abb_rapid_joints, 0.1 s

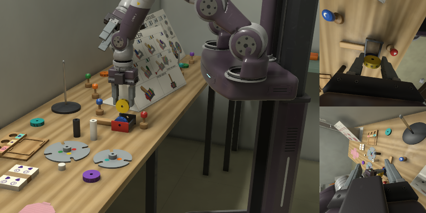R joints 11 14 20 110 87 45 -76, 512 -118 285, 51 61 -60, 8 -73 -68, 68. L joints -25 49 -2 104 0 29 94, 441 13 98, -1 1 -100, -93 36 1, 49. Torso joints 693. Base. Camera 461 1453 643, -10 -93 -36, -100 9 2
T_ROB_R: MoveAbsJ [11.1,14.2,20.4,110.1,87.0,44.5,-75.5], vmax, fine, tool0;
T_ROB_R: g_MoveTo 68.3;
T_ROB_L: MoveAbsJ [-25.0,49.2,-2.3,104.5,-0.3,29.1,93.9], vmax, fine, tool0;
T_ROB_L: g_MoveTo 49.1;
Set_torso [693.1];
Set_base [0.0,0.0,0.0];

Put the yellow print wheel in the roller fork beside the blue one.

T_ROB_R: MoveAbsJ [10.9,14.4,19.7,110.0,85.7,44.0,-73.1], vmax, fine, tool0;
T_ROB_L: MoveAbsJ [-25.2,49.3,-2.0,104.7,-1.4,28.1,95.1], vmax, fine, tool0;
T_ROB_L: g_MoveTo 45.2;
Set_base [0.1,-0.1,0.0];
